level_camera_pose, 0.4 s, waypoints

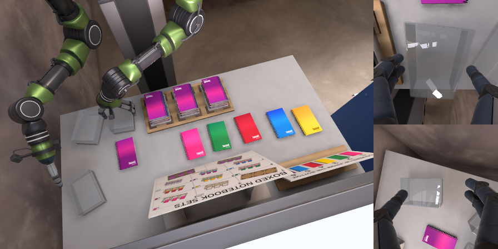R -509 721 154, -19 91 -37, -61 19 77, 102, tips 0 -60 146, 12 59 147, -12 59 146. L -345 818 420, 0 100 0, -98 0 -18, 111, tips 0 65 146, 12 -63 147, -12 -63 147. Base. Camera 881, -5 91 40, 100 6 0
R373680288481591463439519577102t500500500i500500500m500500500 L414705355500600500402500482111t500500500i500500500m500500500 B500500500

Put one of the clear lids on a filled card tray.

R373680288480591463439519577102 L414707355499600501402500481110t500498500i500502500m500501500
